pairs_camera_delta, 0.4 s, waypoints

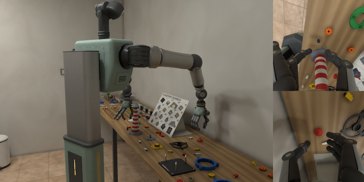R 446 250 1586, 1 99 14, -93 6 -35, 46, tips 0 -33 145, 23 30 146, 0 31 147, -23 30 146. L -74 217 1843, 1 99 15, 85 -9 52, 36, tips 0 27 145, 23 -102 129, 0 -26 146, -23 -101 130. Base. Camera 602, -1 -99 -15

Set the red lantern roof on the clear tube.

R: position x=+2 y=+31 z=+5 grip=+6 thumb thumb_x=+0 thumb_y=-3 thumb_z=+0 index index_x=+0 index_y=+4 index_z=+1 middle middle_x=+0 middle_y=+3 middle_z=+0 ring ring_x=+0 ring_y=+4 ring_z=+1 | L: position x=-1 y=+37 z=+6 rotation rx=-0.1 ry=-0.1 rz=+0.1 grip=-9 thumb thumb_x=+0 thumb_y=-4 thumb_z=-1 index index_x=+0 index_y=+1 index_z=+0 middle middle_x=+0 middle_y=+4 middle_z=+0 ring ring_x=+0 ring_y=-1 ring_z=-2 | base forward=+0 left=+0 turn_left=+0.0
